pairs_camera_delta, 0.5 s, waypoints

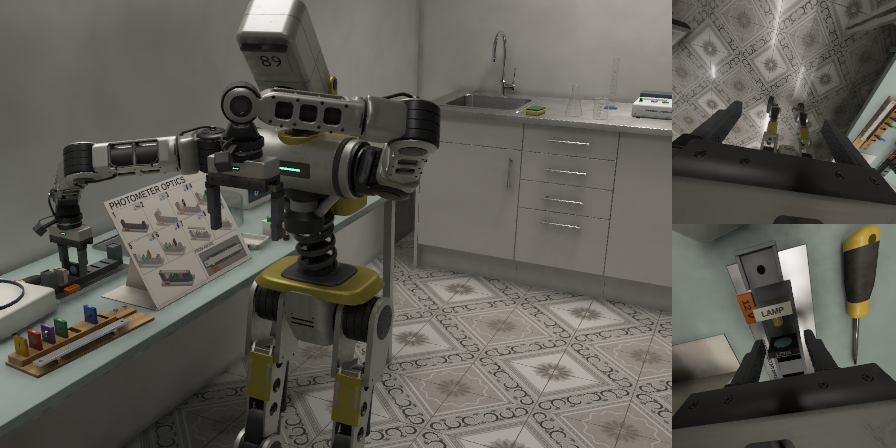R -698 119 2103, 0 95 32, -88 -15 46, 54. L -150 5 1310, 0 95 32, -89 -15 44, 110. Base. Camera 1639, 0 -95 -32

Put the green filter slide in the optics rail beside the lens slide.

R: position x=+0 y=-37 z=-14 rotation rx=+0.0 ry=+0.0 rz=-0.1 | L: position x=+1 y=+0 z=+0 | base forward=+1 left=+0 turn_left=+0.0
